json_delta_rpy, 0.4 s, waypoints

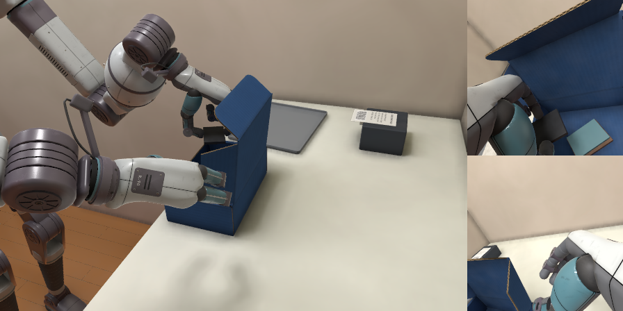R 846 38 986, -16 75 -64, 98 22 0, 34, tips 22 30 153, 30 85 155, 6 85 154. L 714 262 933, 0 0 -100, -78 -63 0, 26, tips 24 -26 134, 25 -89 136, 9 -56 81. Base. Camera 1195 -364 1370, -48 70 -53, 84 54 -5

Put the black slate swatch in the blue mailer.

{"right": {"position": {"x": -0.4, "y": -0.3, "z": 0.2}, "thumb": {"thumb_x": 0.1, "thumb_y": -0.1, "thumb_z": 0.0}, "index": {"index_x": 0.0, "index_y": 0.4, "index_z": -0.3}}, "left": {"position": {"x": 31.8, "y": -39.0, "z": -47.8}, "rotation": {"roll": 0.1, "pitch": -0.5, "yaw": 3.3}, "grip": 0.09, "thumb": {"thumb_x": 0.1, "thumb_y": -2.4, "thumb_z": -0.9}, "index": {"index_x": 0.1, "index_y": 4.1, "index_z": -1.1}, "middle": {"middle_x": 0.0, "middle_y": 0.0, "middle_z": -0.1}}, "base": {"forward": -0.1, "left": 0.1, "turn_left": 0.0}}
